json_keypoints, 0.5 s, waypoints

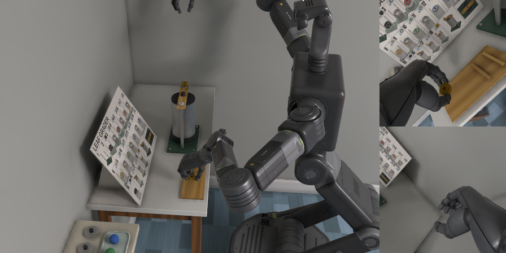R 584 -403 485, 0 0 -100, 89 45 0, 27, tips 15 26 124, 21 68 126, 4 68 125, -12 68 121, -28 70 109. L 400 204 69, 1 0 -100, -100 7 -1, 22, tips 15 -28 124, 24 -66 125, 7 -64 125, -10 -41 57, -22 -41 52. Base. Camera 128 1311 1132, 20 -78 -59, -97 -24 0
{"right": {"points": [583.8, -403.0, 604.5, 563.0, -413.3, 484.5, 605.2, -391.9, 484.6], "thumb": [14.5, 25.7, 124.4], "index": [20.8, 68.2, 125.8], "middle": [3.7, 67.9, 125.1], "ring": [-12.5, 68.2, 121.4], "little": [-27.5, 70.4, 109.4]}, "left": {"points": [399.1, 204.0, 189.1, 379.1, 205.5, 69.0, 420.8, 202.5, 69.2], "thumb": [14.8, -28.3, 123.9], "index": [23.7, -66.0, 125.2], "middle": [6.7, -64.2, 125.2], "ring": [-9.6, -40.7, 57.4], "little": [-21.7, -41.1, 51.7]}, "base": [0.0, 0.0, 0.000]}

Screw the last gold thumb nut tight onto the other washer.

{"right": {"points": [584.4, -403.9, 603.6, 563.3, -414.3, 483.5, 605.9, -392.6, 483.7], "index": [20.9, 69.0, 125.8], "middle": [3.7, 68.0, 125.0], "ring": [-12.4, 68.2, 121.4], "little": [-27.5, 70.6, 109.4]}, "left": {"points": [429.7, 134.6, 283.3, 417.1, 131.5, 163.3, 443.2, 136.3, 163.3], "thumb": [16.8, -40.8, 120.5], "index": [22.7, -59.5, 123.2], "middle": [6.1, -58.5, 123.1], "ring": [-9.9, -42.6, 55.8], "little": [-21.4, -41.4, 51.2]}, "base": [-0.2, -0.1, 0.000]}
